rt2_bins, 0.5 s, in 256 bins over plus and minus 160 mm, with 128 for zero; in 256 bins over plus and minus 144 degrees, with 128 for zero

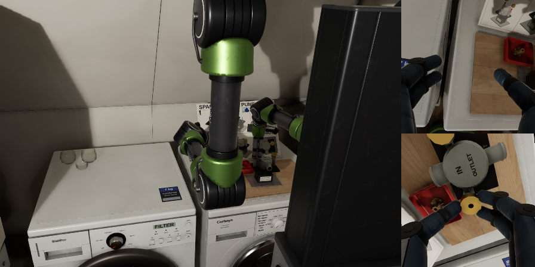R 634 -69 135, -4 1 -100, -97 23 5, 18, tips 0 -16 144, 12 20 146, -12 17 146. L 564 175 183, 67 -6 -74, 13 -97 19, 67, tips 0 43 146, 12 -41 146, -12 -42 147. Base. Camera -576 375 772, 91 -15 -40, -15 -99 3

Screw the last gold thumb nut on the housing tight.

0 126 126 127 128 128 85 249 128 128 128 128 128 128 128 128 128 128 128 128 128 128 128 118 128 128 128 128 128 128 128 128 128 128 128 128
